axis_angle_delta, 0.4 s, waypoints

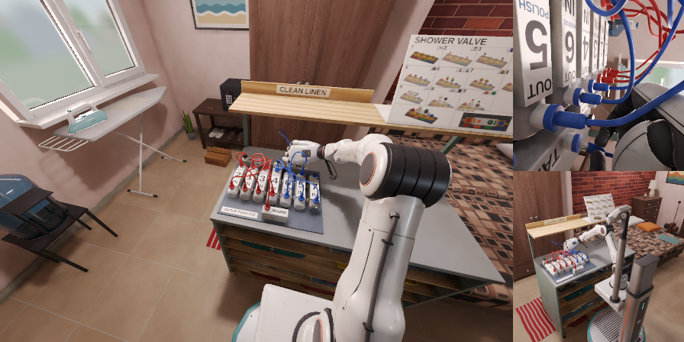R 770 165 963, 74 32 -59, -36 93 5, 0, tips 24 52 154, 26 78 157, 9 64 89, -14 61 79, -32 59 72. Base. Head 14 43. Camera 22 176 1541, 71 17 -69, 23 -97 0

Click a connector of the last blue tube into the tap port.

position: -0.1 -0.2 -0.4; rotation: -0.41 -0.91 0.02 0.8; gripper: 0.1; thumb: 0.3 2.2 -1.1; index: 0.5 -2.2 -1.3; ring: 0.0 0.0 0.0; little: 0.0 0.0 0.0
